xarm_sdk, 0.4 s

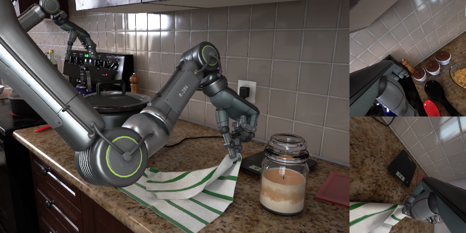R 642 -416 116, -26 -31 -91, 95 -23 -19, 0, tips 18 48 149, 19 64 150, 8 53 75, -12 51 67, -26 49 61. L 689 496 307, 0 0 -100, -100 0 0, 114, tips 18 13 147, 25 -124 148, 5 -124 149, -15 -125 145, -33 -123 122. Camera 37 -846 403, 66 71 -26, 73 -68 0
right.set_servo_cartesian([642.0, -416.4, 115.5, -168.2, 21.0, 80.8])
right.set_gripper_position(0)
right.move_thumb(17.9, 47.7, 149.0)
right.move_index(19.3, 63.7, 150.1)
right.move_middle(7.7, 53.5, 74.8)
right.move_ring(-11.9, 50.9, 66.9)
right.move_little(-25.9, 49.3, 60.8)
left.set_servo_cartesian([688.6, 496.3, 306.8, 179.9, 0.0, -90.0])
left.set_gripper_position(850)
left.move_thumb(17.9, 12.6, 147.0)
left.move_index(25.1, -124.1, 148.4)
left.move_middle(4.8, -124.5, 149.1)
left.move_ring(-14.9, -125.3, 144.7)
left.move_little(-33.4, -123.0, 122.4)

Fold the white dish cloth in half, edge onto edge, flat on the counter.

right.set_servo_cartesian([691.4, -415.8, 66.7, -163.8, 27.1, 64.5])
right.move_thumb(18.7, 61.8, 144.3)
right.move_index(21.3, 50.3, 145.6)
right.move_middle(7.7, 53.4, 75.1)
right.move_ring(-12.2, 50.4, 67.0)
right.move_little(-25.0, 48.5, 61.3)
left.set_servo_cartesian([688.6, 496.3, 306.7, 179.9, 0.0, -90.0])
